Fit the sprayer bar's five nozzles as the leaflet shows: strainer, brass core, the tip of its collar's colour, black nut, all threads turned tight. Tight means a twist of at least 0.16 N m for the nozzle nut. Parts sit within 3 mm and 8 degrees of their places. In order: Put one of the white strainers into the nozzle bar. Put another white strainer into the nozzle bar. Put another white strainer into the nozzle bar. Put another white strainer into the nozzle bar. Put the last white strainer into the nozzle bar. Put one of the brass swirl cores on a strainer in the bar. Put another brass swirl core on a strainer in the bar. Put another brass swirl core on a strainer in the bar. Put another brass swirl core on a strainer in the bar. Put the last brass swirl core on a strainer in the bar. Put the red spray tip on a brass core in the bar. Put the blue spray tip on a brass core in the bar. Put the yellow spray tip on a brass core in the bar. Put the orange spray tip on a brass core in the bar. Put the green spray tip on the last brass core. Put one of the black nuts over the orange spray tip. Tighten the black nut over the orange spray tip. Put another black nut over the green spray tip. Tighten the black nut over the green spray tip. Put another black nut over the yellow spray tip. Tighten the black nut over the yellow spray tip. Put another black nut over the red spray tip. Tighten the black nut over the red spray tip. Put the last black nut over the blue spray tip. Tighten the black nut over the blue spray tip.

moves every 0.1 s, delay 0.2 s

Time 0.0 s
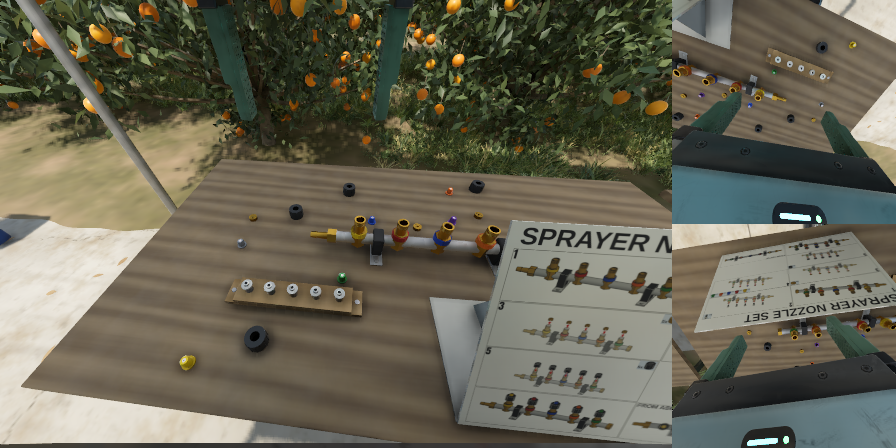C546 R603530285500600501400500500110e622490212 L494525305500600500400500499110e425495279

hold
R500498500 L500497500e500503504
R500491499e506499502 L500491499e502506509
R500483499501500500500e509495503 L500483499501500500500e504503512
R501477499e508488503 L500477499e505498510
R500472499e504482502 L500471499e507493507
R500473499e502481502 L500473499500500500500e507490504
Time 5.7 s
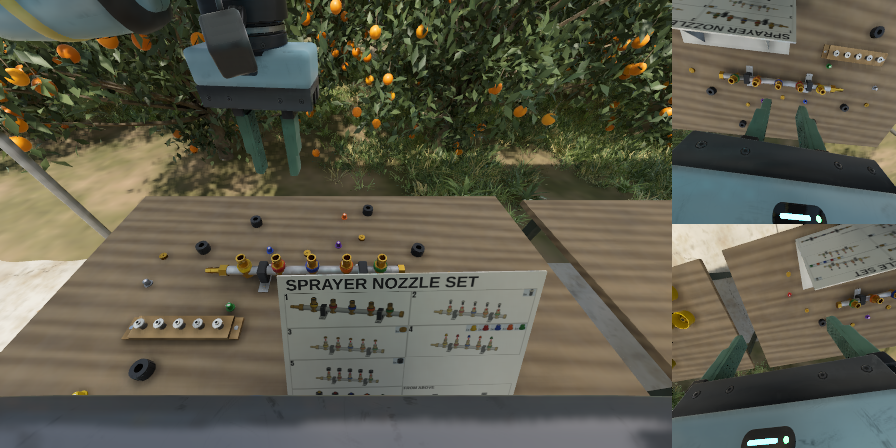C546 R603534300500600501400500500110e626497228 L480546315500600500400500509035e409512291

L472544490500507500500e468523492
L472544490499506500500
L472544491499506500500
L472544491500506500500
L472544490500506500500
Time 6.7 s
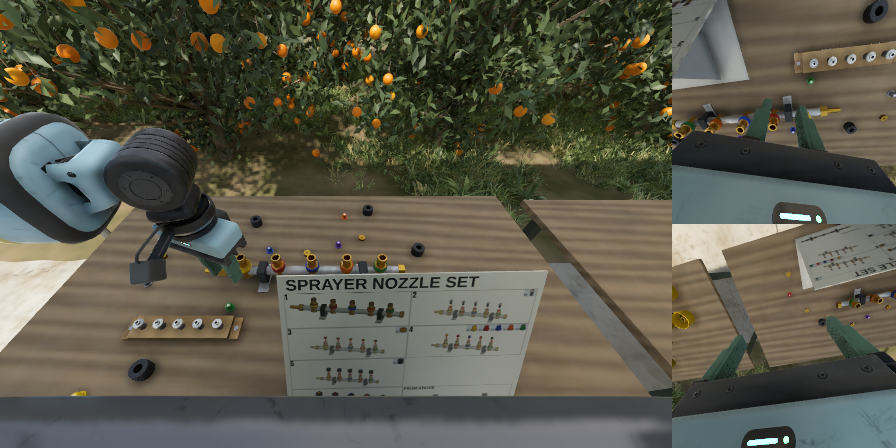C546 R603534300500600501400500500110e626497228 L448597304500600500406500533033e377540279

L473544490500506500500
L476541492500505500500
L480538494500505501500
L487532496501504501500
L493525497501503500500e498506495
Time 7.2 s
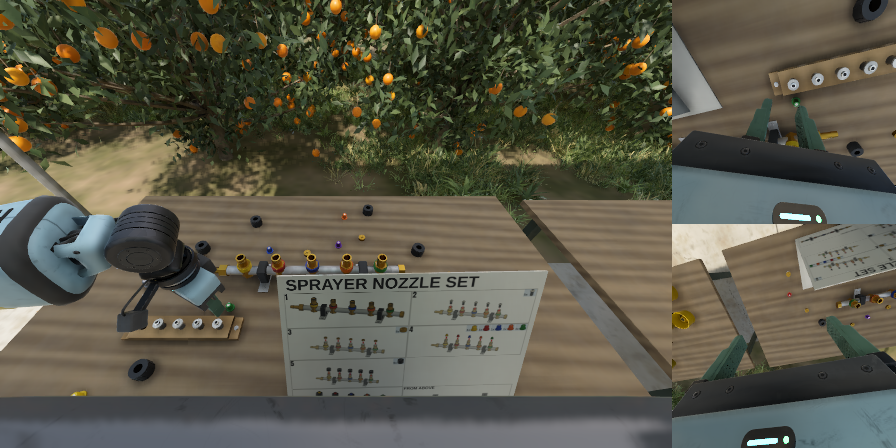C546 R603534300500600501400500500110e626497228 L434620299500600500410501544033e366552266

L497513499
hold
hold
L500500500
L500501500
L499507500
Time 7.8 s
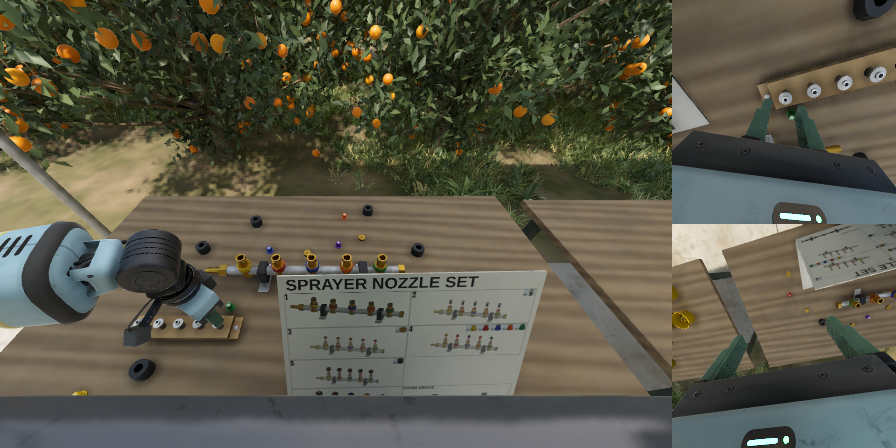C546 R603534300500600501400500500110e626497228 L431629298500600500412500547033e364556264

L498514500
L498517500
L499516500
L500513500
L501509500
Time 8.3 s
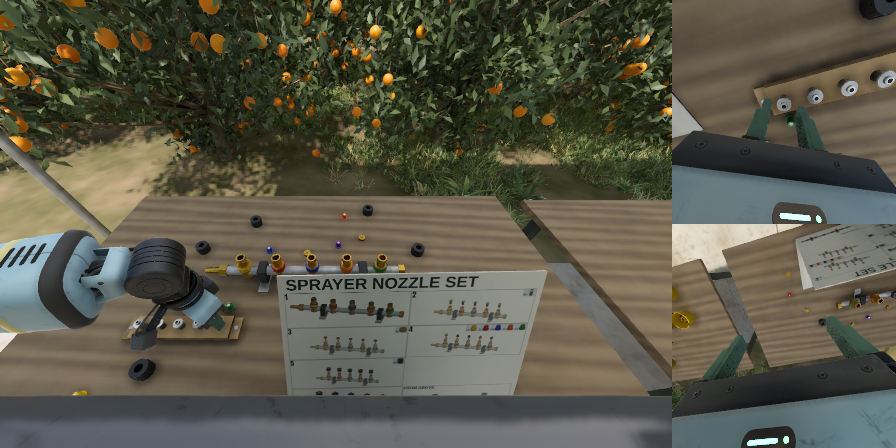C546 R603534300500600501400500500110e626497228 L430635298500600500412500547033e365558264

L500505500
L500502500
hold
L500499500500500500467
hold
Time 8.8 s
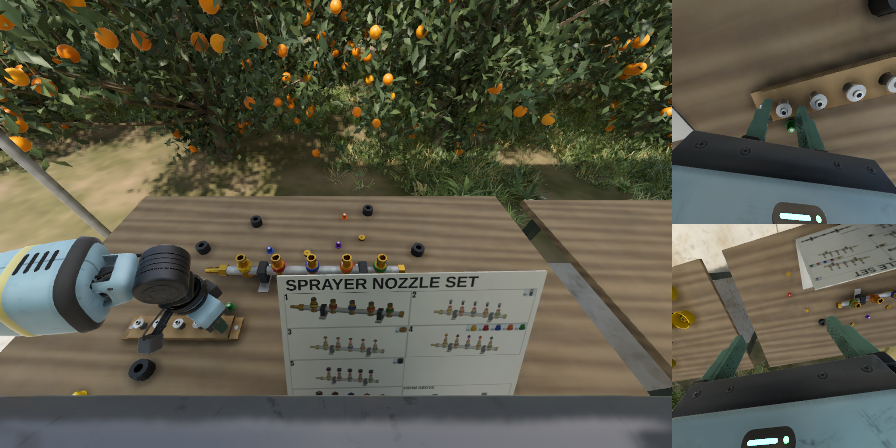C546 R603534300500600501400500500110e626497228 L430638298500600501412500547033e365560264

L500500500
hold
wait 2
L500491500
L500480501
L501472504500496500500
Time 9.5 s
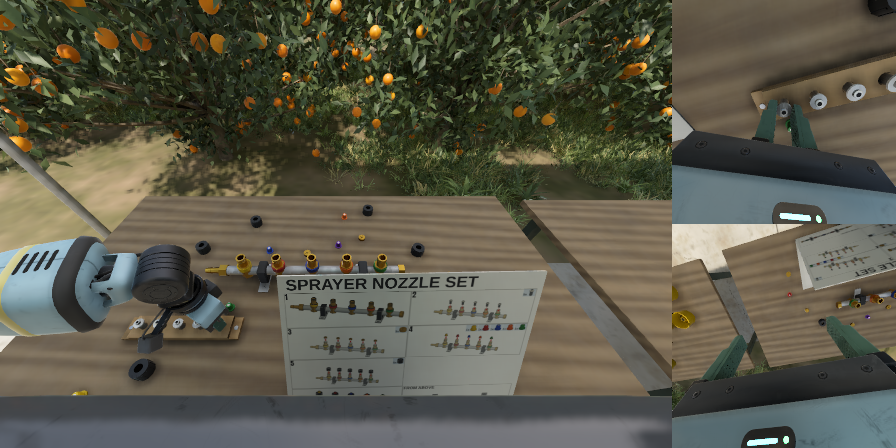C546 R603534300500600501400500500110e626497228 L430638298500600501412500547020e365560264

L502470508499492500500
L503469518499489500500e505486509
L505468528500488500500e509485515
L508470535500487500500e513487520
L508475537499486500500e515490522
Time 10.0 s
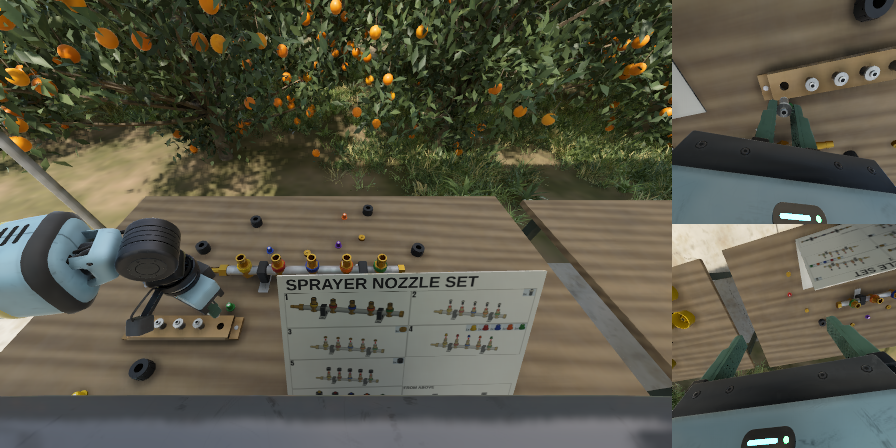C546 R603534300500600501400500500110e626497229 L431624302500600500407500538020e365554265

L508476539500486500500
L508478539500487500500
L509482537500488500500
L508489534500489500500
L506500525501491500500
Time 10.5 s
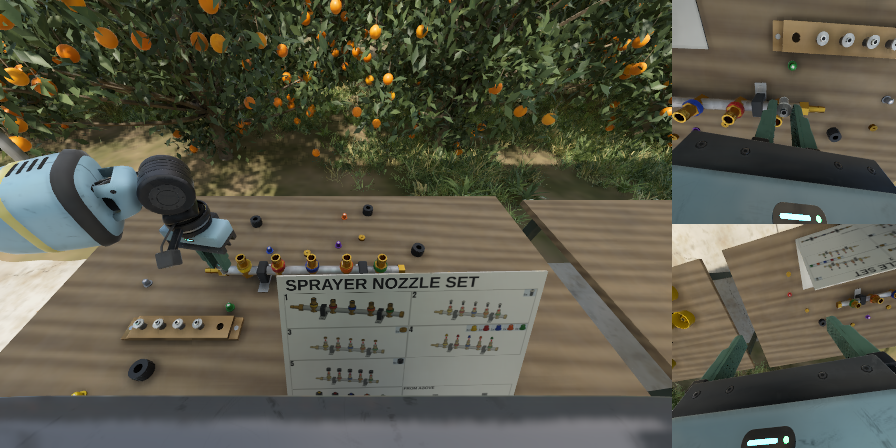C546 R603534300500600501400500500110e626497228 L435610322500600499401501514020e373548276

L503508515501494500500
L501508506500497500500
L500503502
hold
hold
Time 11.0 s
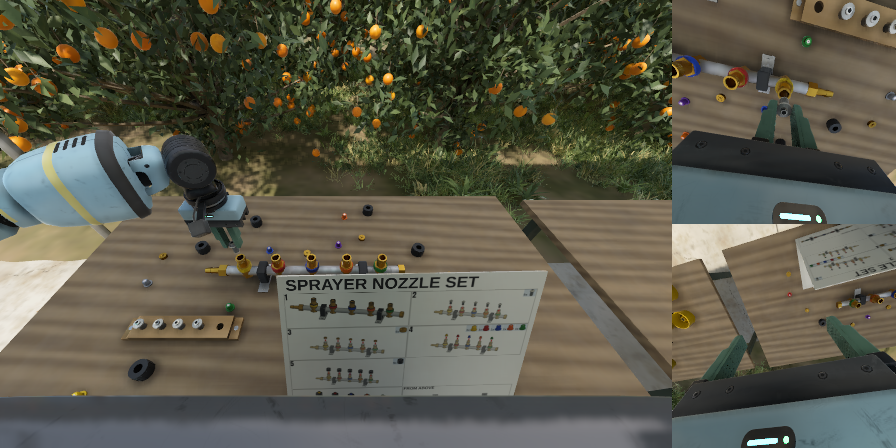C546 R603534300500600501400500500110e626497228 L438609333501600499400501499020e380549283

L500507500
L499513500
L499516500e500503500
L500515500
L500514500
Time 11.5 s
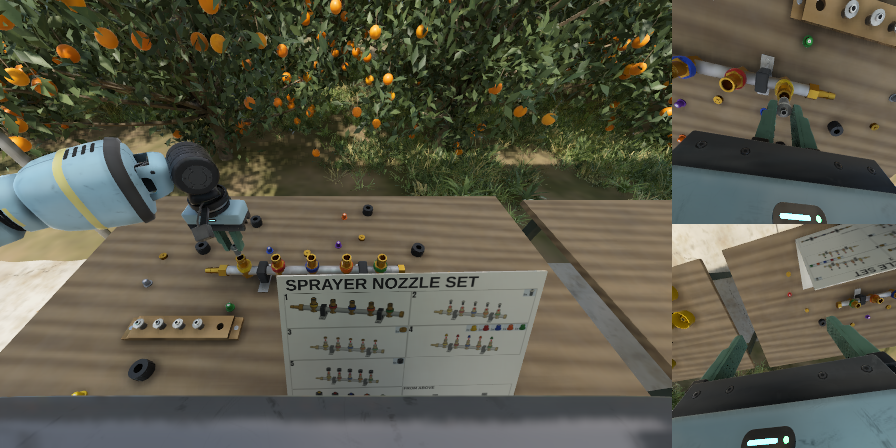C546 R603534300500600501400500500110e626497228 L437613333501600499400501500020e380550283

L500514500
L500512500
L500510500
L500507500
L500505500
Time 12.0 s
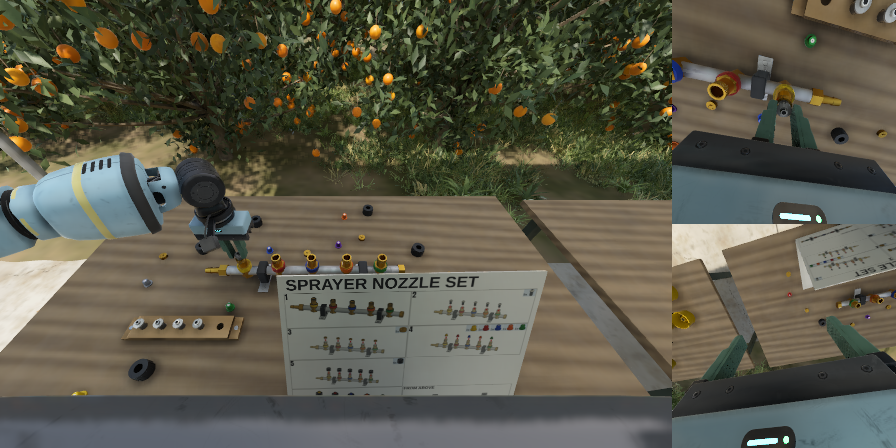C546 R603534300500600501400500500110e626497228 L437620333501600499400501499020e380553283

hold
hold
L500502500500500500513
hold
hold
hold
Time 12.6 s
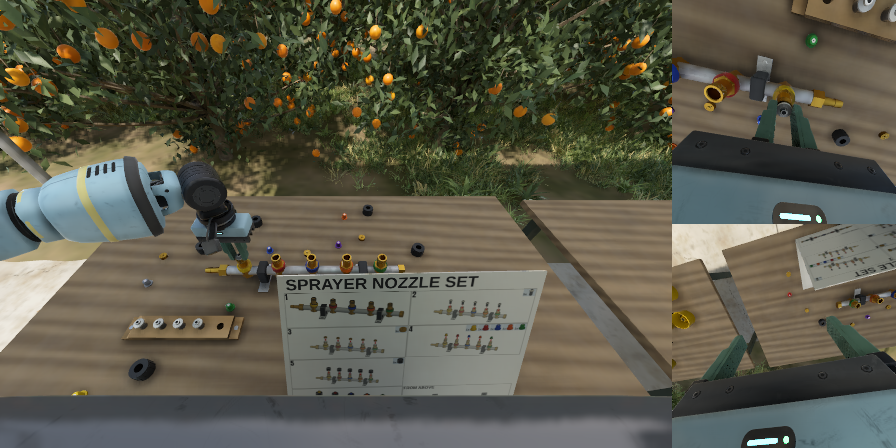C546 R603534300500600501400500500110e626497228 L437621334501600499400501499023e380554284

L500498500
L500490500
L499481498500499500500
L495479489500495500500
L489483478500490500500
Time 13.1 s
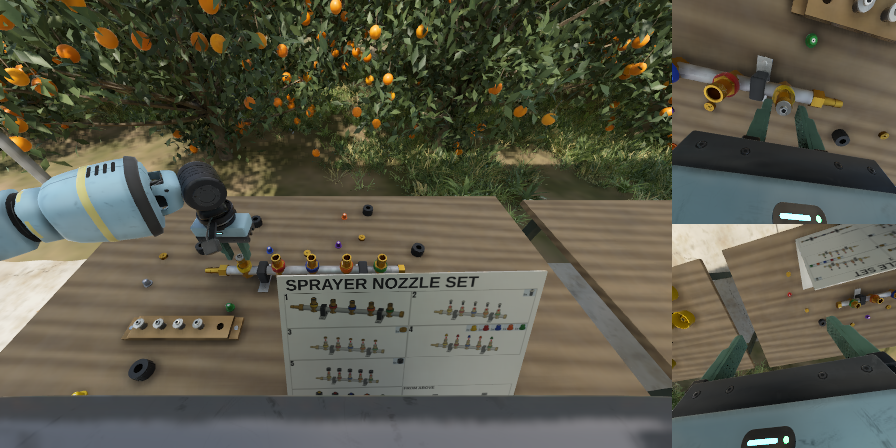C546 R603534300500600501400500500110e626497228 L437621334500600499400500499033e380553283

L481496466500486500500e476495474
L477508457500484500500
L475515454500483500500
L476518454500483500500
L478519458500484500500
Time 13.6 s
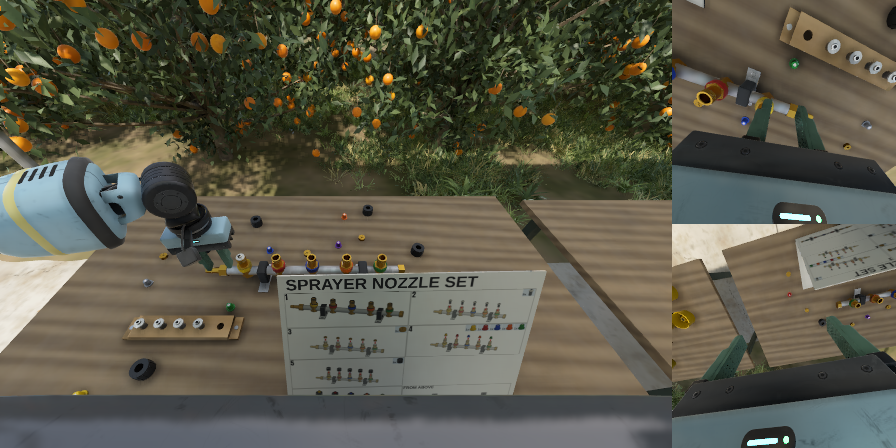C546 R603534300500600501400500500110e626497228 L432615323500600500401500483033e370551273

L482520464500486500500
L487520475499489501500
L492519486499492500500
L497512494500496500500
hold
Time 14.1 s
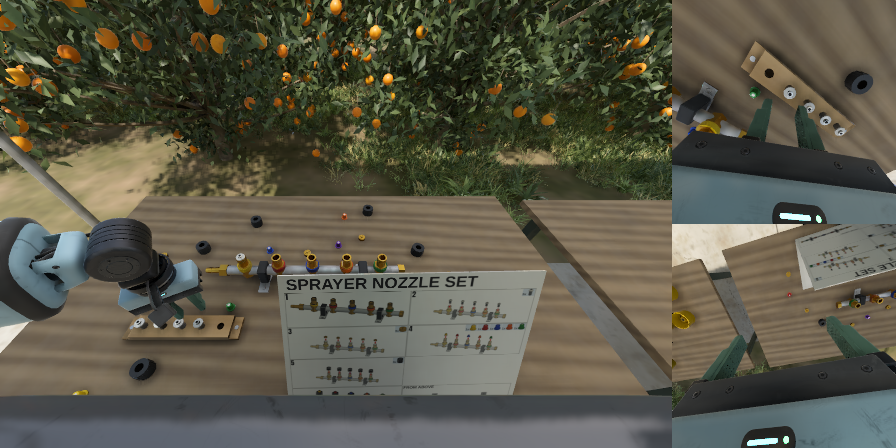C546 R603534301500600501400500500110e626497229 L420626300500600500411500454033e360555255

L500500500
hold
L500502501
L500508501
L500514501
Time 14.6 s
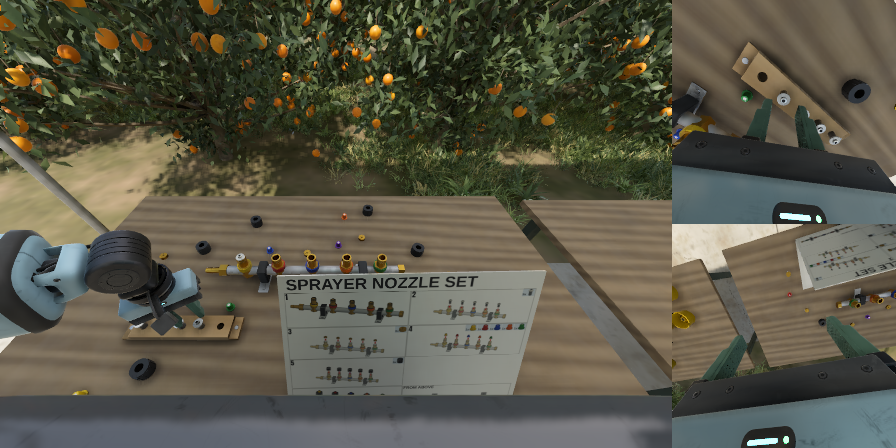C546 R603534301500600501400500500110e626497229 L419629298500600500413500451033e359556253

L499516501
L500516500e502501505
L500514499e502501504
L500509500
L500504500
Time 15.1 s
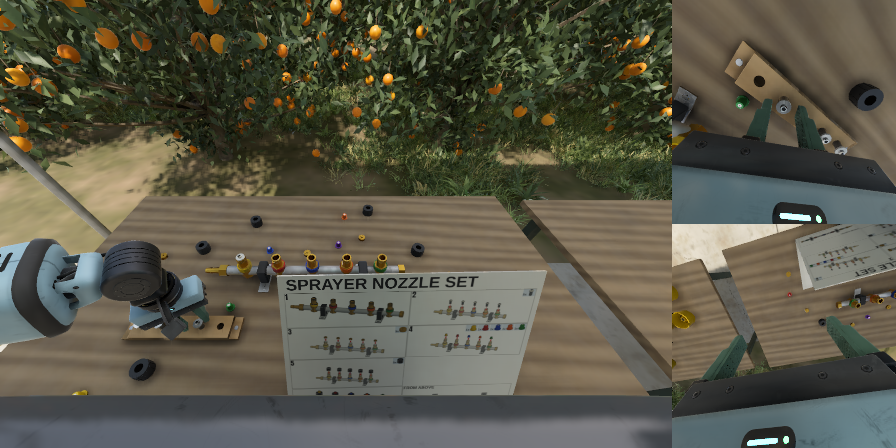C546 R603534300500600501400500500110e626497228 L419637298500600500413500451033e360557255

L500502500
hold
L500500500500500500467
hold
hold
hold
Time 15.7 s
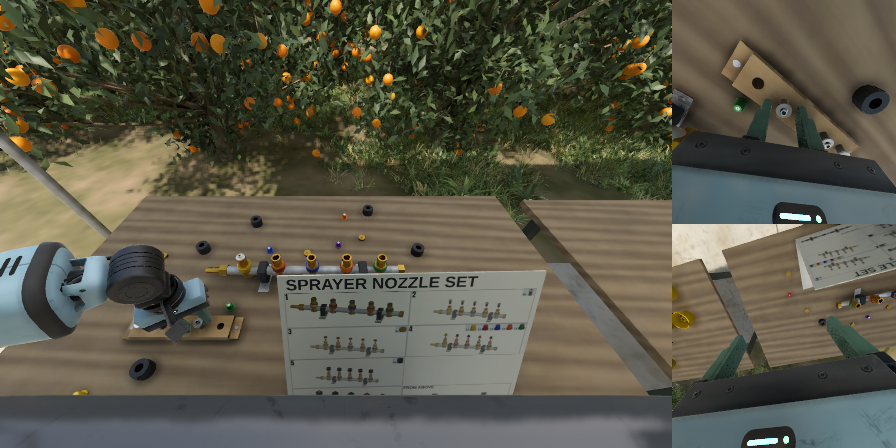C546 R603534301500600501400500500110e626497228 L419639298500600500413500451033e360558255

hold
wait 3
L500490501
L500480501
L504472503500503500500
L509468508500507500500
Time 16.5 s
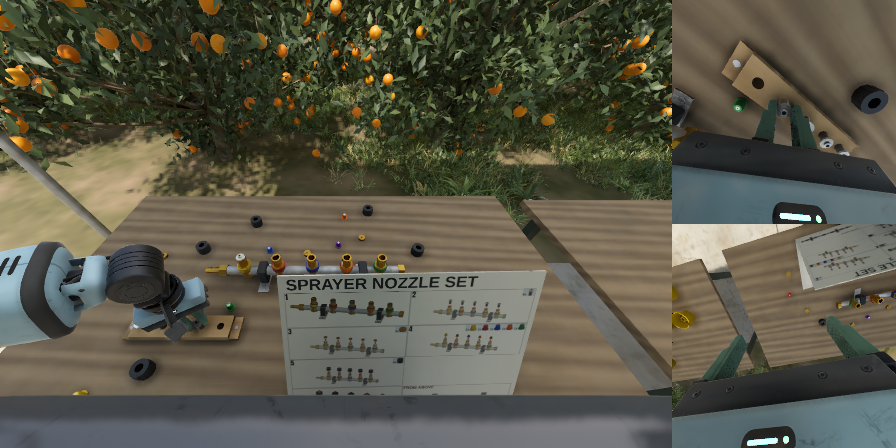C546 R603534301500600501400500500110e626497228 L419637299500600500413500451020e360558255

L518467516499509500500
L527469523499510500500
L533473528500511500500e522489539
L535476530500511500500e526488540
L535478530500511500500e530490539
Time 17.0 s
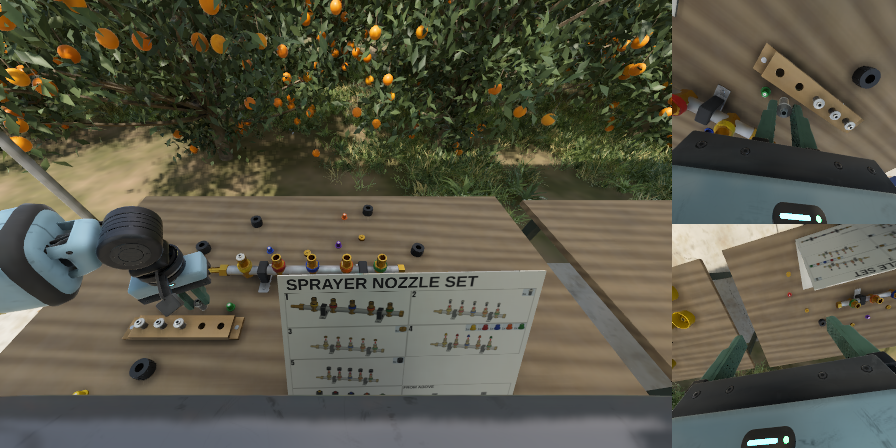C546 R603534301500600501400500500110e626497229 L426621305500600500407500462020e364554262

L536480531500511500500e531491536
L537484531500511500500e534493535
L537486532501511500500e535494532
L535490530501510500500e535496528
L531495527500509500500e532498523
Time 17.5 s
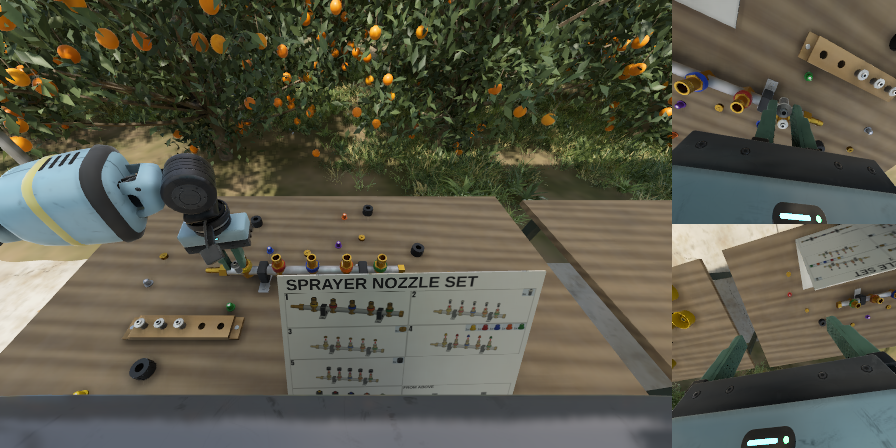C546 R603534301500600501400500500110e626497229 L445609321500600499402500482020e379548283

L523505519500508500500
L514512512500506500500
L506509506
hold
L500500499
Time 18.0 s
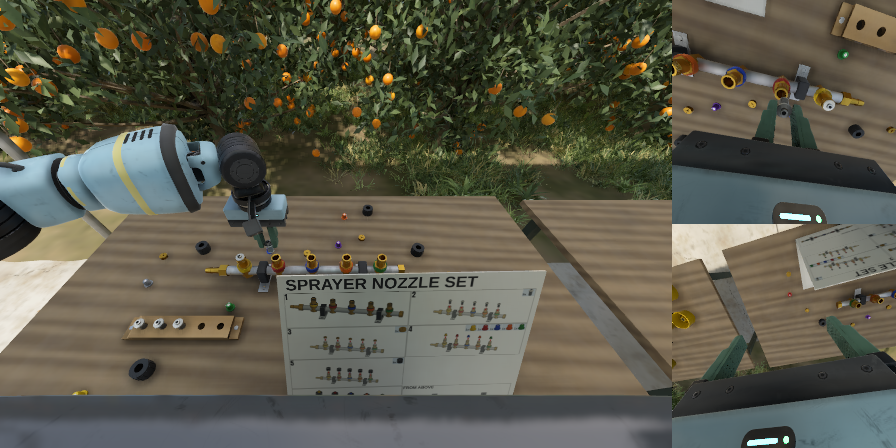C546 R603534301500600501400500500110e626497228 L459609334499600499400499498020e394548294

hold
hold
hold
L500507500
L500513500
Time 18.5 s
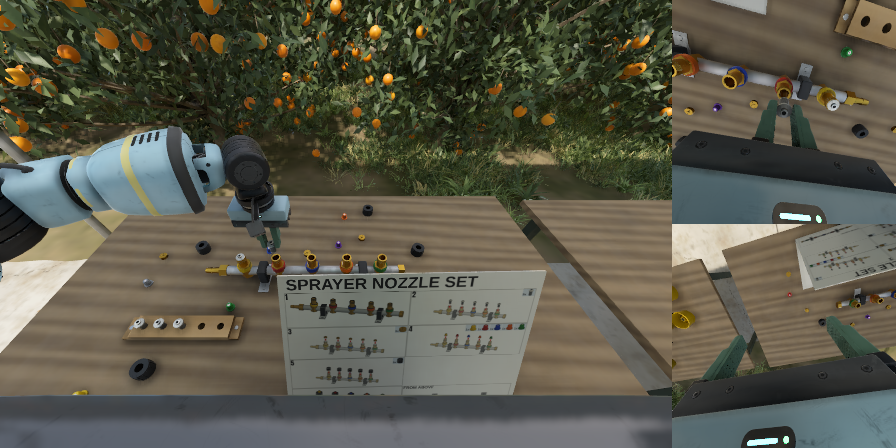C546 R603534301500600501400500500110e626497228 L460610334499600499400499499020e395549294

L501516500
L501515500
L500515500
L500514500
L500511500
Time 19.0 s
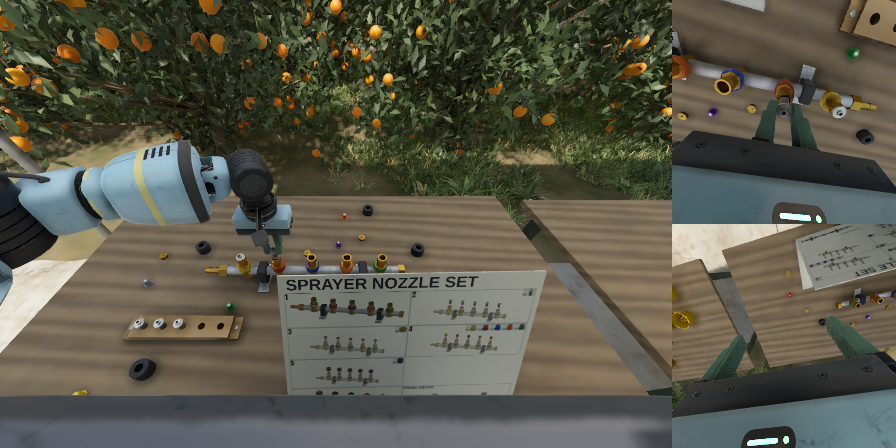C546 R603534301500600501400500500110e626497228 L460616334499600499400499499020e395552294

L500510500
L500508500
L500505500
L500502500
hold
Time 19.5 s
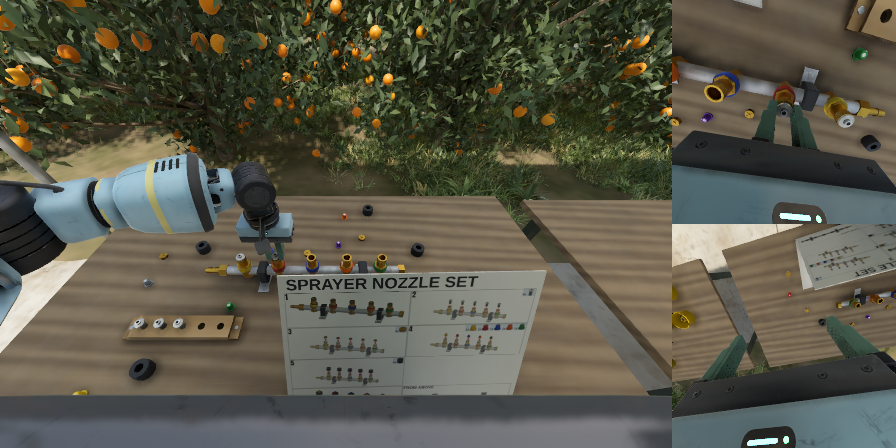C546 R603534301500600501400500500110e626497228 L460622334499600499400499499020e396555295

hold
L500500500
hold
hold
hold
L500500500500500500513
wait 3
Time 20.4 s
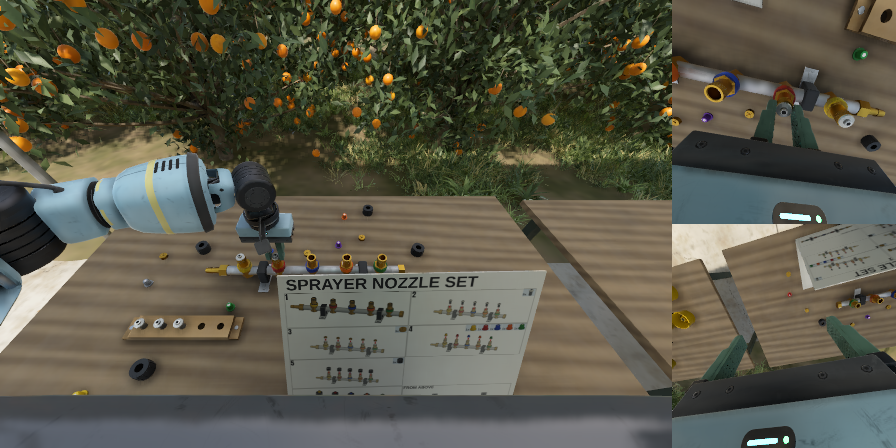C546 R603534301500600501400500500110e626497228 L460622334499600499400499499022e396555294

L500497500
L500489500
L496481498500499500500
L486479491500496500500
L475484484500493499500
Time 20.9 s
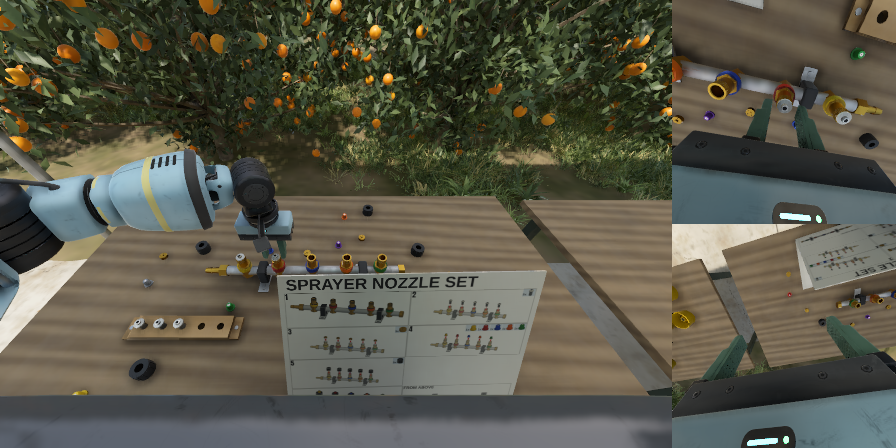C546 R603534300500600501400500500110e626497228 L460619334499600499400499498033e395554294

L464495477500490500500
L457504472500489500500e461499469
L455509470500489500500e460500464
L456509470500489500500e463502461
L457511470499489500500e466504459
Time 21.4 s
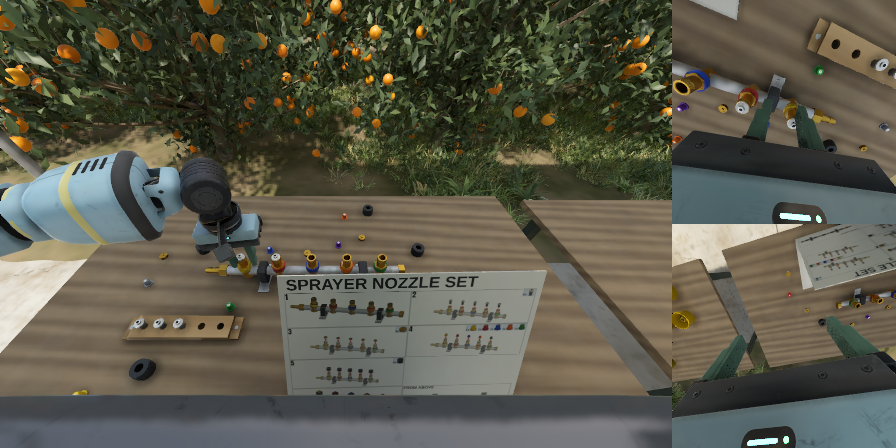C546 R603534301500600501400500500110e626497228 L446614324500600500401500485033e381552284

L456512471500489500500e469503456
L456513471500489500500
L458513472500489500500
L462515474499490500500
L469516479499492500500
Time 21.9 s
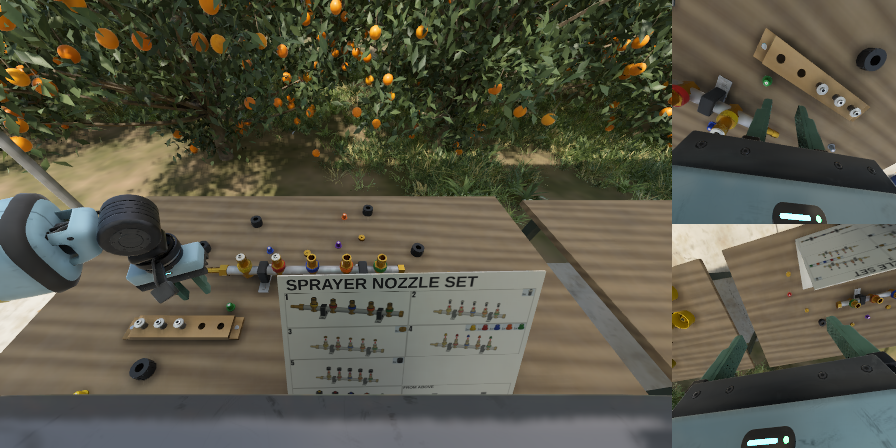C546 R603534301500600501400500500110e626497229 L420621307500600500407500463033e363553261

L480518486500494500500
L489517493500495501500
L496509497
hold
L500500500
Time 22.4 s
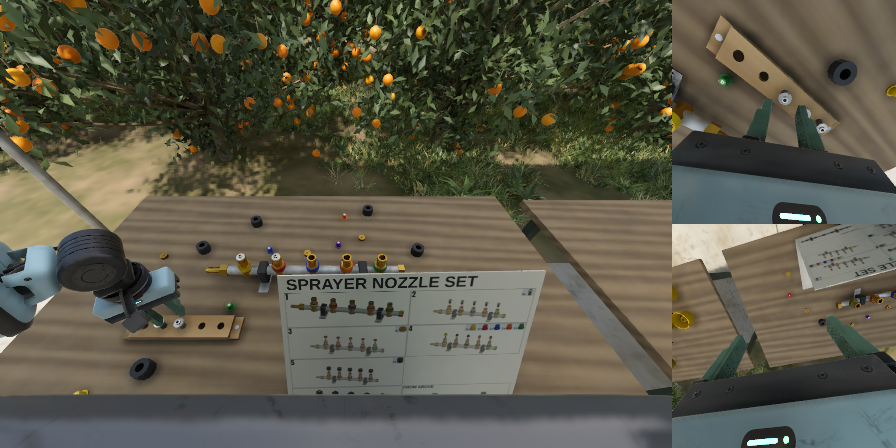C546 R603534301500600501400500500110e626497229 L408629299500600500412500452033e356555245

hold
L500503501
L500508501
L500514501
L500516500
L500515500
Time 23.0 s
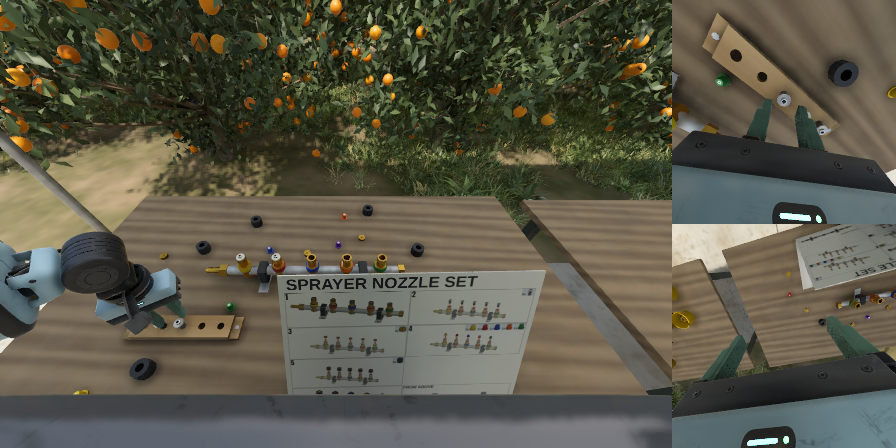C546 R603534301500600501400500500110e626497229 L408632299500600500413500451033e357556245

L500511500
L500508499
hold
hold
L500500500500500500467
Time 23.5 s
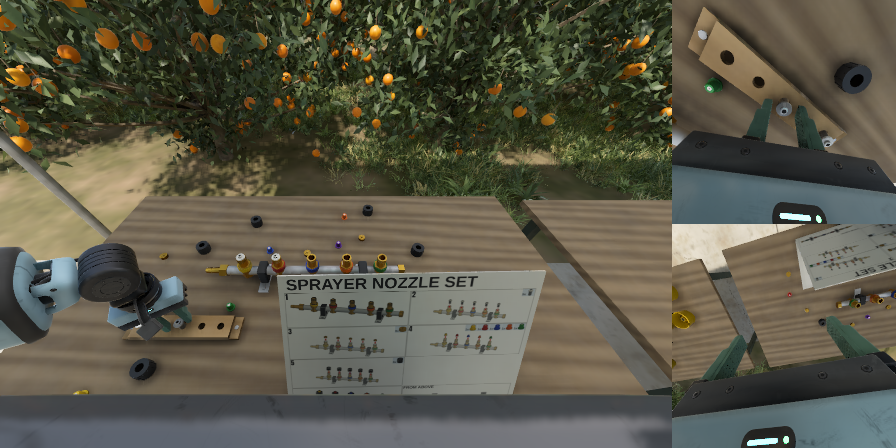C546 R603534301500600501400500500110e626497229 L408638299500600500413499451033e357558247

hold
hold
hold
hold
hold
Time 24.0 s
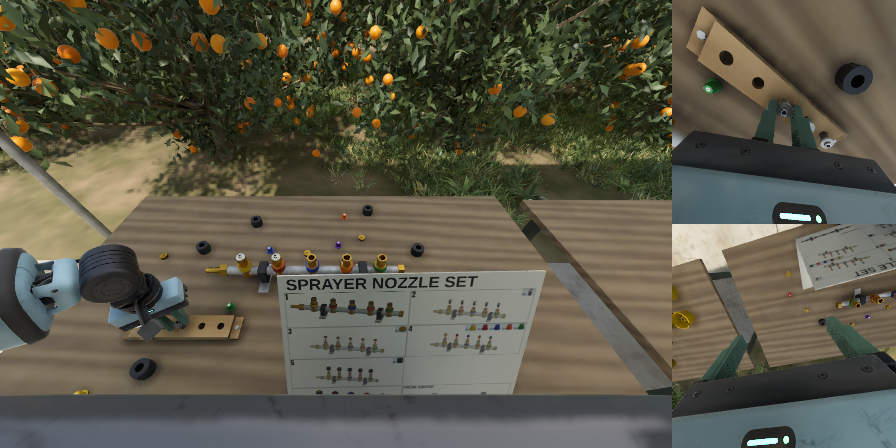C546 R603534301500600501400500500110e626497229 L408639299500600500413500451020e357558247

L500490500
L501479501
L505470504500502500500
L511467509500505500500
L523468517500507500500e508490525
L533471524500508500500
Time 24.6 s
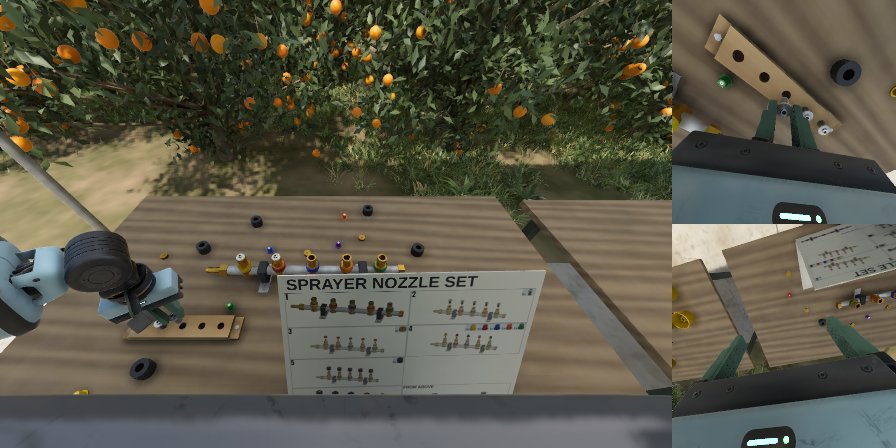C546 R603534301500600501400500500110e626497229 L408631299500600500412500452020e357556246

L539474528500509500500
L542477528500509500500
L544479527500508500500
L545481525500508500500
L547485524500508500500
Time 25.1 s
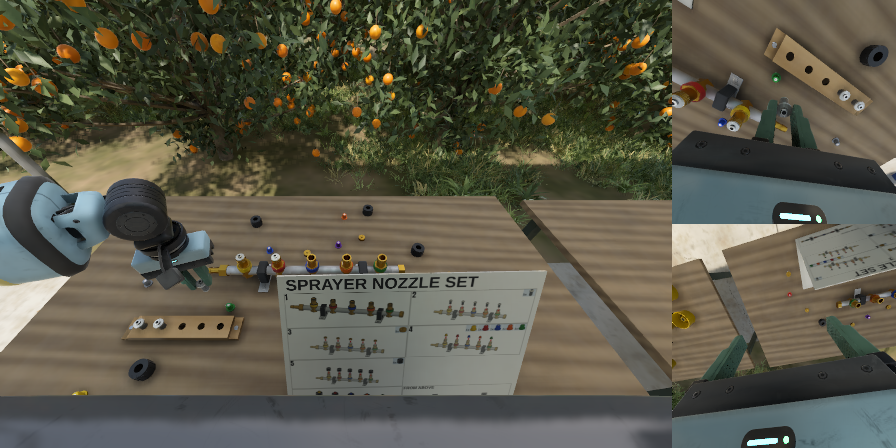C546 R603534300500600501400500500110e626497228 L428614313500600500405500467020e365551265

L549489523500508500500e538493539
L550492522500509499500e541493536
L551493521500509499500e542495532
L552494518500508500500e545498530
L552495516501508500500e546498526
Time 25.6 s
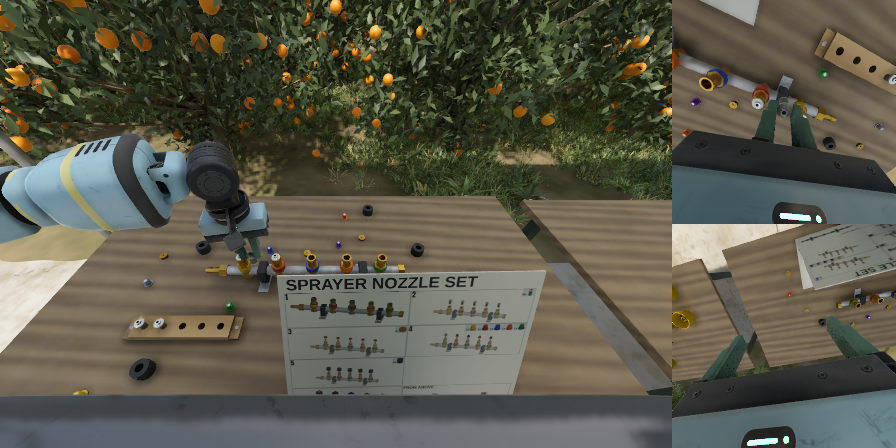C546 R603534301500600501400500500110e626497229 L454608326500600499402500483020e384548287

L549497514501508500500e543499521
L543499512501507499500e539500516
L531507507500505499500
L520512504500504500500
L509511502
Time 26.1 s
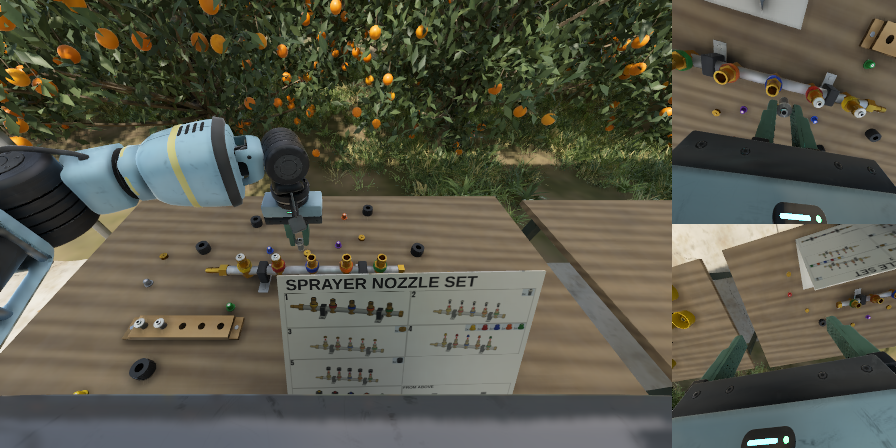C546 R603534301500600501400500500110e626497229 L477606333500600499400500496020e408548300

hold
hold
hold
L499507499
L499513499
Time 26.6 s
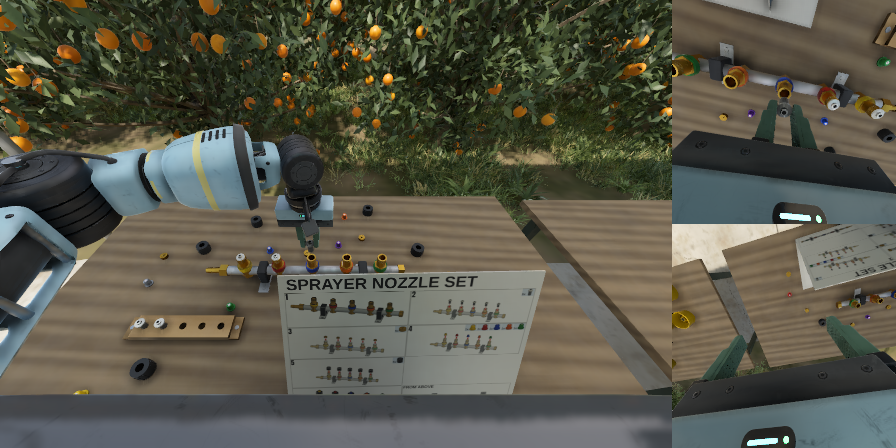C546 R603534301500600501400500500110e626497229 L483609334499600499400499499020e413550302

L500517499
L500516500
L500515500
L500514500
L500512500
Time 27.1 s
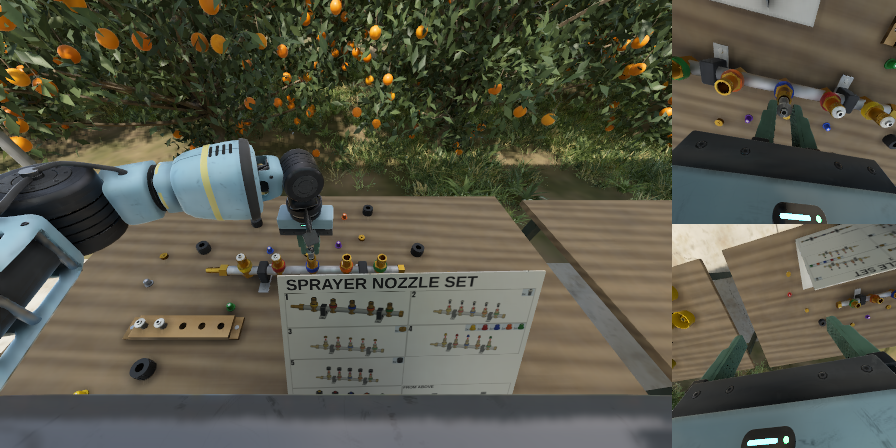C546 R603534301500600501400500500110e626497229 L482616334499600499400499499020e413553302

L500510500
L500507500
L500505500
L500503500
hold
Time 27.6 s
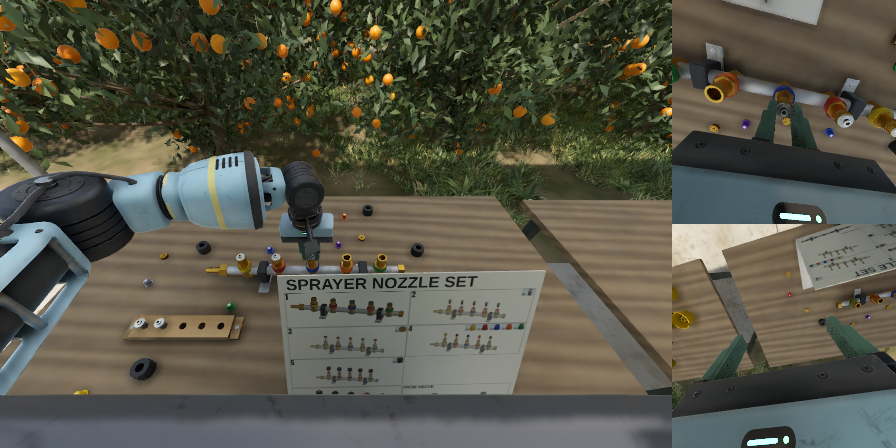C546 R603534301500600501400500500110e626497229 L482622334499600499400499499020e414557302

L500501500
hold
L500500500
hold
hold
hold
L500500500500500500513
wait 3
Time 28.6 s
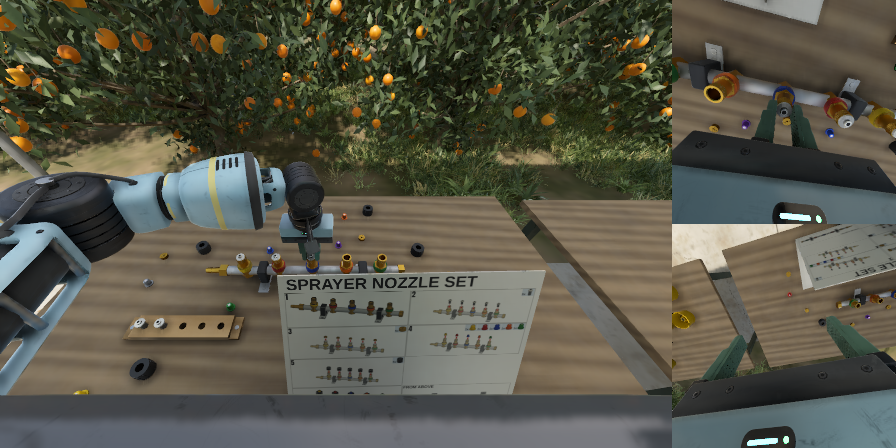C546 R603534301500600501400500500110e626497229 L482622334499600499400499499028e414557302

hold
L500493500
L499484500
L492477499500498499500
L482476496500496500500
L468481494500494500500
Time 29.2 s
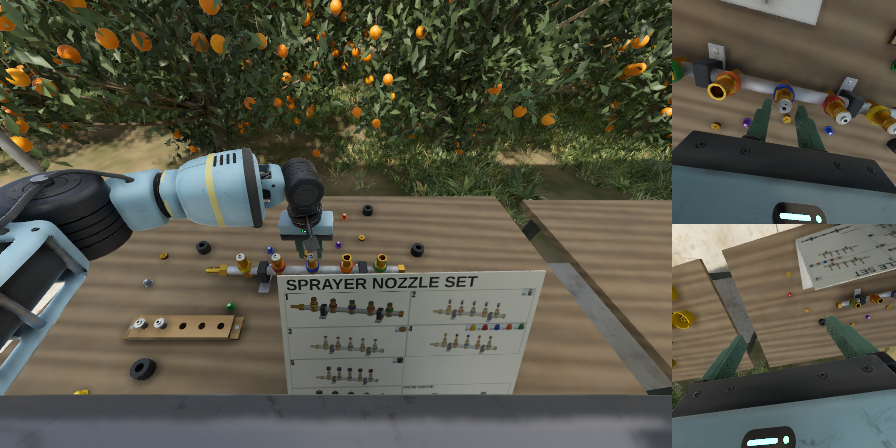C546 R603534301500600501400500500110e626497229 L482619334500600500400500499033e413555302

L456490491500493500500e460492484
L450498488500493500500e455496479
L450503486500493500500e457500476
L450507485499493500500e459502473
L451509484499493500500
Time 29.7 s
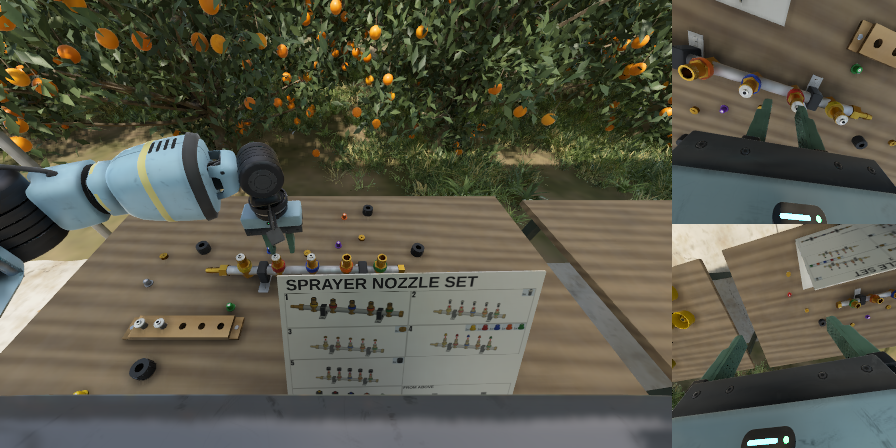C546 R603534301500600501400500500110e626497229 L464611330500600500401500489033e396551295

L452510483500492500500
L452510482500492501500
L452509481500493501500
L453509480499493500500
L454510478499493500500e472500459
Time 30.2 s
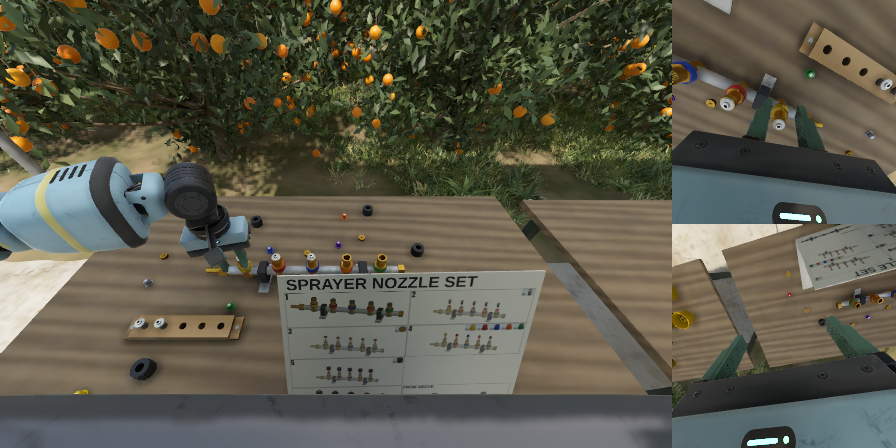C546 R603534301500600501400500500110e626497229 L438616321500600500403500475033e375553278

L454510477500493500500e475498457
L455510476500492500500
L456511475500492501500
L460512476500493501500
L464513479500494500500
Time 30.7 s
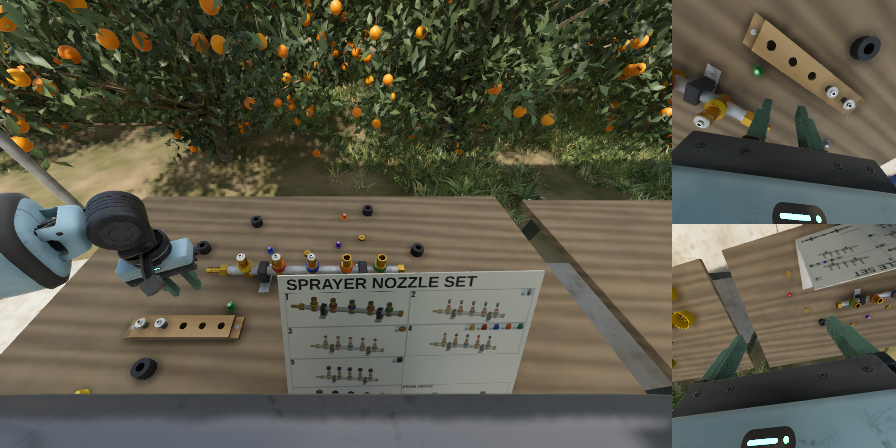C546 R603535301500600501400500500110e626497229 L413621309501600500408500462033e360554255

L474516484499495500500
L484517490499496500500
L493513495
hold
hold
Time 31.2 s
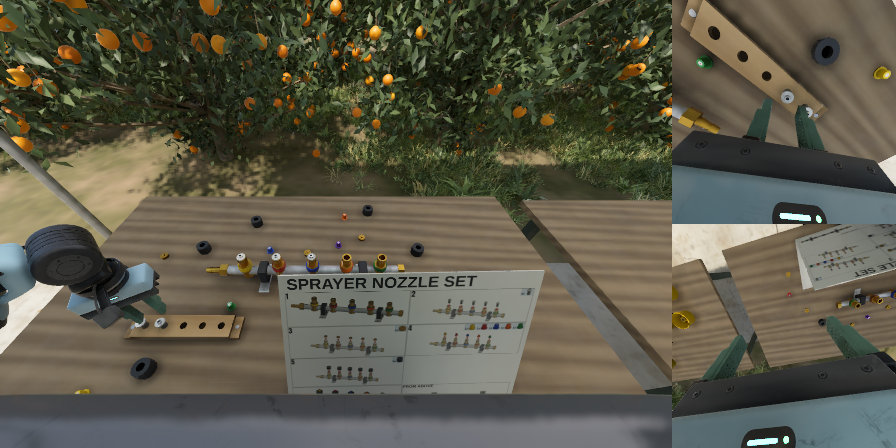C546 R603535301500600501400500500110e626497229 L397629299500600499412500452033e355554238

hold
L500506500
L500513500
L500517500
L501516501
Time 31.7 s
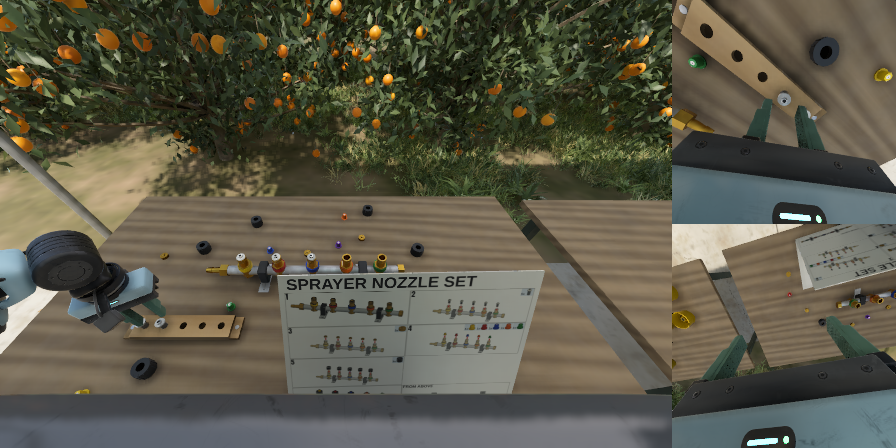C546 R603535301500600501400500500110e626497229 L396631299500600499412500452033e355555238

L500512500
L500508500
L500504499
hold
L500500500
